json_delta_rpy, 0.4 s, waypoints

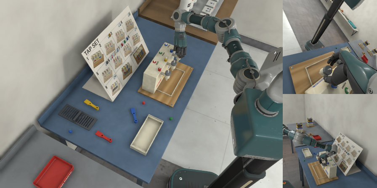R 286 -630 985, 1 0 -100, -24 97 0, 39, tips 15 20 124, 23 74 125, 7 74 125, -9 40 65, -21 39 59. Base. Camera 469 510 2042, 1 -60 -80, -99 -11 7

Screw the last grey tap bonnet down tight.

{"arm": {"position": {"x": -1.7, "y": -0.2, "z": -1.0}, "rotation": {"roll": 0.1, "pitch": 1.0, "yaw": 26.7}, "grip": 0.32, "thumb": {"thumb_x": 0.1, "thumb_y": 1.8, "thumb_z": 0.0}, "index": {"index_x": 0.0, "index_y": -4.0, "index_z": 0.0}, "middle": {"middle_x": 0.0, "middle_y": -6.1, "middle_z": 0.0}, "ring": {"ring_x": 0.0, "ring_y": -0.3, "ring_z": -0.6}, "little": {"little_x": -0.2, "little_y": 0.2, "little_z": -0.5}}, "base": {"forward": -0.1, "left": 0.0, "turn_left": 0.0}}
